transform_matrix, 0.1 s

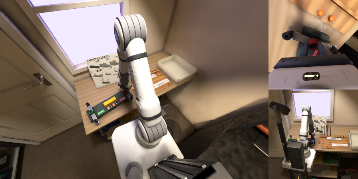R 472 5 83, 0 0 -100, -77 -64 0, 33. Base. Head -23 54. Camera -9 121 776, 54 -23 -81, -39 -92 0
matrix: 0.635 -0.772 0.003 0.472 -0.772 -0.635 0.000 0.005 0.002 -0.003 -1.000 0.083; gripper: 0.033
base: 0.000 0.000 0.000
head: -0.400 0.939

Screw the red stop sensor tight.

matrix: 0.617 -0.787 -0.003 0.472 -0.787 -0.617 0.000 0.005 -0.002 0.002 -1.000 0.084; gripper: 0.000
